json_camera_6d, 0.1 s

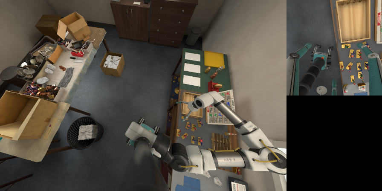R 382 140 879, 0 36 93, 63 73 -28, 175, tips 0 -96 200, 83 48 200, -83 48 200. Base. Head 30 69. Camera 1134, -1 -36 -93
{"arm": {"position": [0.382, 0.140, 0.879], "rotation": [0.777, -0.586, 0.229, 0.629, 0.725, -0.279], "gripper": 0.175, "thumb": [0.000, -0.096, 0.200], "index": [0.083, 0.048, 0.200], "middle": [-0.083, 0.048, 0.200]}, "base": [0.000, 0.000, 0.000], "head": [0.522, 1.200]}

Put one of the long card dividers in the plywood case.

{"arm": {"position": [0.425, 0.177, 0.871], "rotation": [0.980, -0.187, 0.070, 0.200, 0.911, -0.361], "gripper": 0.175, "thumb": [0.000, -0.096, 0.200], "index": [0.083, 0.048, 0.200], "middle": [-0.083, 0.048, 0.200]}, "base": [0.000, 0.000, 0.000], "head": [0.522, 1.200]}
